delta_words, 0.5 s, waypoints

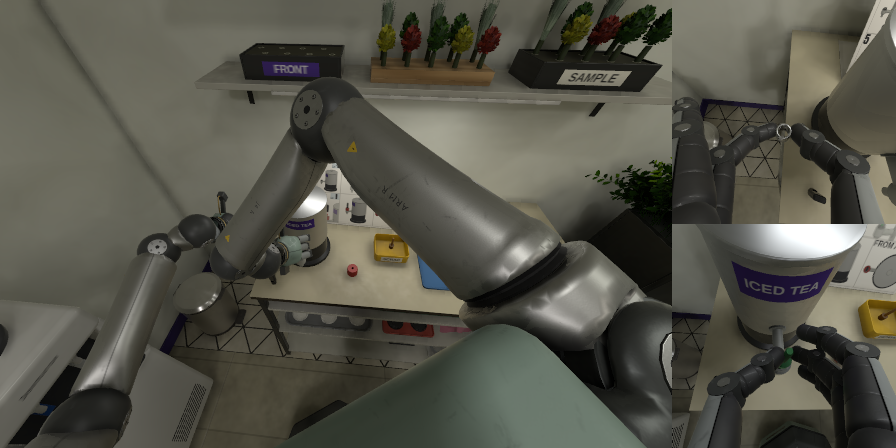R -119 573 443, 14 70 70, 98 -18 -2, 3, tips 0 -8 145, 23 21 147, 0 13 147, -23 21 147. L -300 563 524, 5 68 73, 100 0 -7, 10, tips 0 15 144, 23 -87 141, 0 -13 146, -23 -87 141. Base. Head -25 47. Camera 782, 0 73 68, 100 0 0

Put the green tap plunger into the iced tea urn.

R down 5 away 1 tipaway 0 close 3t500506497i500500500m500492497r500501500 L right 0 close 10t500495498i500498499m500509496r500499500 B500500500
